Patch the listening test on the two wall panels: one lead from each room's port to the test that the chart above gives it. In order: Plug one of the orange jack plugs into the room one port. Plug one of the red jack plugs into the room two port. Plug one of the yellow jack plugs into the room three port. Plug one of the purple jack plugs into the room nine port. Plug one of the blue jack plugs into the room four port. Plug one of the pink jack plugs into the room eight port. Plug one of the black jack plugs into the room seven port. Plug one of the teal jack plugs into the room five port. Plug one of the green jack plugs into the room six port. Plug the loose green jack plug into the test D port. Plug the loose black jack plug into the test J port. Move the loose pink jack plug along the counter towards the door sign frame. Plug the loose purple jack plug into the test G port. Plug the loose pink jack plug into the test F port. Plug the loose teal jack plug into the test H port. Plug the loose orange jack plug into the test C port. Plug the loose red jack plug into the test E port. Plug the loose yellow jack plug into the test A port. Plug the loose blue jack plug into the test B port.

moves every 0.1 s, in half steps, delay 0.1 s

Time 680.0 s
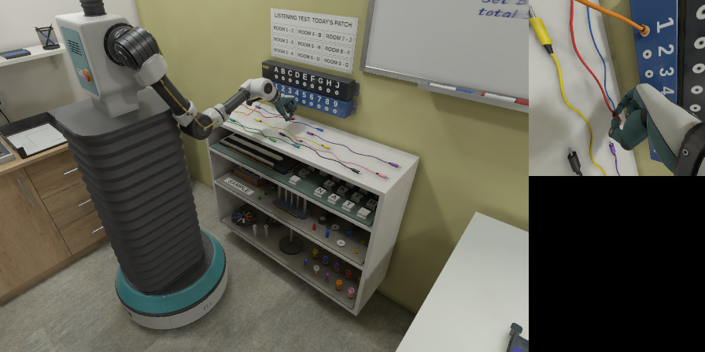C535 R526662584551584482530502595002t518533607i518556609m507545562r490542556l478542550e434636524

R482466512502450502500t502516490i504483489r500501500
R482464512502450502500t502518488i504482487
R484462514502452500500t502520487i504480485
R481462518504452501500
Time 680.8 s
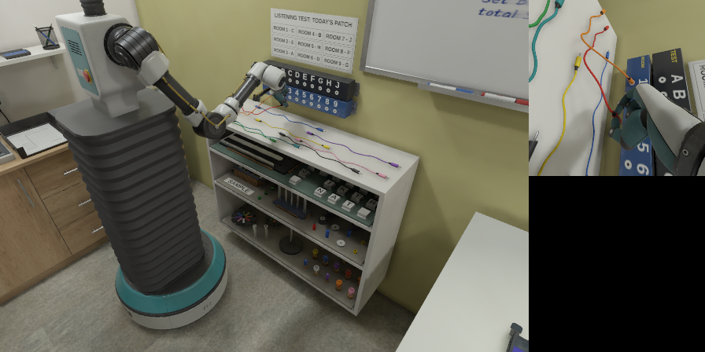C535 R518648592549584524458499591001t518534607i519555609m507545562r490543556l478542550e448631515

R469480532508456503500
R469488532508462503500
R470494530508468503500
R476500527508478503500t502518488i504482487
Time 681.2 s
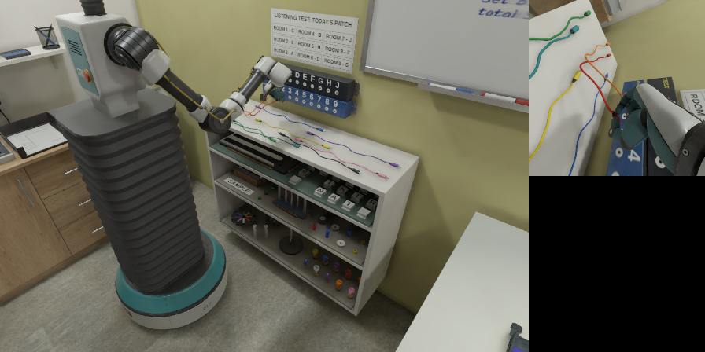C535 R512646600537583542432493573001t518534607i519555609m507545562r490543556l478542550e453627517

R483504522506484503500t501514491i503486490m500501500r500501499
R492504515t500509494i502490493m500501499
R497504510500496500500
R499502504m500500501
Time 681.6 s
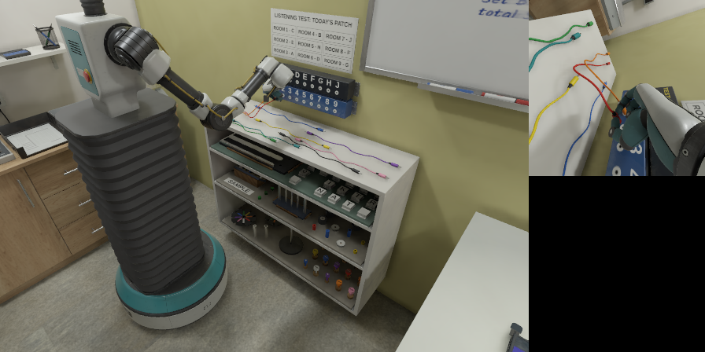C535 R509647604531582548425490566002t518534607i519555609m507546562r490544555l478542550e454626520

hold
hold
hold
hold
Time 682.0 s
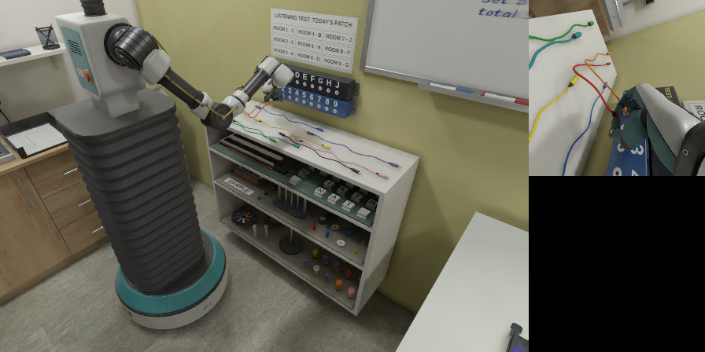C535 R509647605531582548425490565002t517534607i520556609m507546563r490544555l478542550e454626521

hold
R505496511500504502500
R511494520499506504500
R512494518
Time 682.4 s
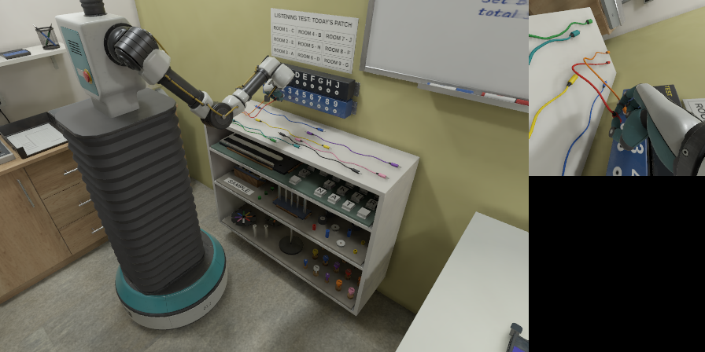C535 R511647606531582547426489567002t517534607i520556609m507546563r490544555l478542550e454625522

R507496511498502500500
R503496508
R501494506
R501494504
